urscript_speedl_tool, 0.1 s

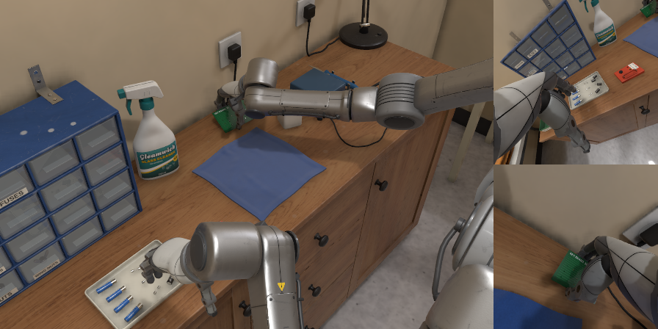R -61 887 1128, -3 100 4, -61 -6 79, 52, tips 13 18 134, 24 85 135, 6 87 135, -11 87 131. L -115 741 485, 0 100 0, 79 0 -62, 104, tips 9 10 133, 25 -112 135, 6 -113 135, -11 -113 131. Base. Camera 904, -1 69 73, 100 2 0

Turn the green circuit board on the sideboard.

speedl(in_tool([-0.003, -0.011, 0.004, 0.00, 0.00, 0.00]), a=5) # right
rq_move(192) # right
set_thumb([0.007, 0.022, -0.004]) # right
set_index([0.002, -0.032, -0.003]) # right
set_middle([0.000, -0.039, -0.004]) # right
set_ring([0.000, -0.023, 0.000]) # right
speedl(in_tool([0.000, 0.000, 0.000, 0.00, 0.00, 0.00]), a=5) # left
rq_move(0) # left
set_thumb([0.000, 0.000, 0.000]) # left
set_index([0.000, 0.000, 0.000]) # left
set_middle([0.000, 0.000, 0.000]) # left
set_ring([0.000, 0.000, 0.000]) # left
set_base([0.000, 0.000, 0.00])
